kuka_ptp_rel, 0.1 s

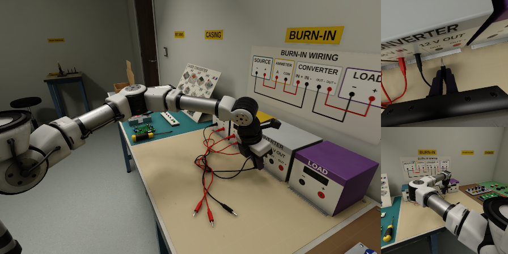R joints -18 99 92 86 98 76 -54, 839 -265 51, 35 -11 -93, -26 -96 1, 10. Torso joints 578. Base. Camera 307 -539 466, 58 69 -43, 76 -65 -2

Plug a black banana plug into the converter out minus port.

PTP_REL {A1 0.49, A2 -0.09, A3 0.00, A4 -1.35, A5 -0.15, A6 -0.06, A7 0.89}
GRIP(0.2)
